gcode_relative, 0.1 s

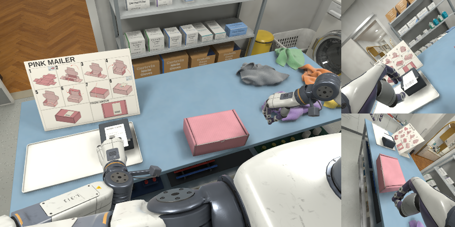R 462 -235 156, 0 0 -100, 61 79 0, 0, tips 15 45 120, 23 47 124, 7 47 123, -10 42 58, -22 41 53. L 429 333 166, 49 5 -87, -87 -7 -50, 30, tips 15 -25 124, 23 -69 126, 6 -70 126, -10 -40 66, -21 -39 60. Base. Camera -34 267 833, 66 -15 -74, -21 -98 1

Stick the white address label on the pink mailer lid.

T1 M100 (thumb) -1.0 -7.0 4.0
T1 M100 (index) 0.7 3.0 1.4
T1 M100 (middle) -1.1 5.2 3.1
T2 G91 G1 X0.0 Y0.0 Z0.0 A0.0 B0.0 C0.0 S29.9
